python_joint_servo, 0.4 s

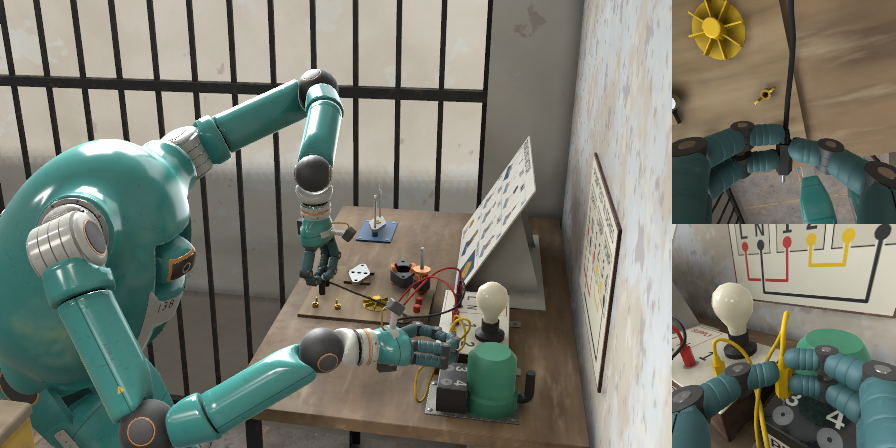R joints 52 31 -9 98 -137 33 -98, 705 -125 104, 85 52 -12, 53 -85 4, 4, tips 0 -12 130, 12 8 130, -12 11 131. L joints 135 61 -102 123 -78 70 -21, 416 107 77, 3 3 -100, -26 -96 -4, 4, tips 0 12 130, 12 -8 131, -12 -10 131. Torso joints 383. Base. Camera 777 -1304 778, -21 91 -37, 98 22 -1
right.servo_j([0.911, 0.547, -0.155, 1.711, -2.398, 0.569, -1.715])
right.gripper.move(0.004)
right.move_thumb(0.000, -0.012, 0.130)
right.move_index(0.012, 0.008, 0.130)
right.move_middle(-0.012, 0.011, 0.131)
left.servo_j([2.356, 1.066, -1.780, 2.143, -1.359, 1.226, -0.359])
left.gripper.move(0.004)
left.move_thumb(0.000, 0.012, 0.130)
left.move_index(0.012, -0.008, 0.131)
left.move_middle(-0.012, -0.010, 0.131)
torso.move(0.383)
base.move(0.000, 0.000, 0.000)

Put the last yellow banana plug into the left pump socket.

right.servo_j([0.901, 0.544, -0.164, 1.701, -2.395, 0.547, -1.726])
right.gripper.move(0.000)
right.move_thumb(0.000, 0.002, 0.120)
right.move_index(0.012, -0.002, 0.124)
right.move_middle(-0.012, -0.003, 0.123)
left.gripper.move(0.000)
left.move_thumb(0.000, -0.003, 0.119)
left.move_index(0.012, 0.004, 0.124)
left.move_middle(-0.012, 0.004, 0.123)
